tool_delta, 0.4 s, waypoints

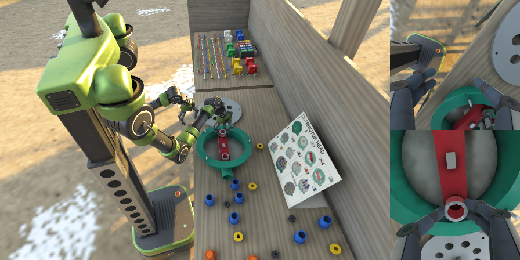R 104 964 903, -5 100 0, -100 -5 -2, 32, tips 0 -24 144, 12 24 145, -12 25 146. L -101 917 976, 0 100 0, 86 0 52, 70, tips 0 44 145, 12 -44 147, -12 -42 147. Base. Camera 1888, -5 72 69, 100 7 0

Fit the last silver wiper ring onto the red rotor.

R500499520500500500485t500535483i500468486m500467485 L500500500500500500501t500500500i500500500m500499500 B500500500
